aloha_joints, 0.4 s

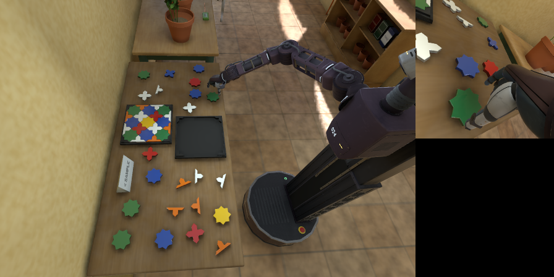R joints 61 70 -89 73 47 -44 74, 494 -523 68, 0 0 -100, 69 -72 0, 48, tips 13 -3 105, 13 80 106, 5 37 62, -8 34 56, -18 33 50. Torso joints 739. Base. Camera 685 363 979, -11 -52 -85, -99 11 6
[1.071, 1.230, -1.550, 1.276, 0.829, -0.769, 1.298, 0.60, 0.013, -0.003, 0.105, 0.013, 0.080, 0.106, 0.005, 0.037, 0.062, -0.008, 0.034, 0.056, -0.018, 0.033, 0.050, 0.739, 0.000, 0.000, 0.000]

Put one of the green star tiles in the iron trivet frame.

[1.004, 1.166, -1.553, 1.183, 0.793, -0.697, 1.341, 0.08, 0.013, 0.016, 0.103, 0.014, 0.063, 0.104, 0.005, 0.037, 0.060, -0.008, 0.034, 0.054, -0.018, 0.033, 0.048, 0.739, 0.000, 0.000, 0.000]
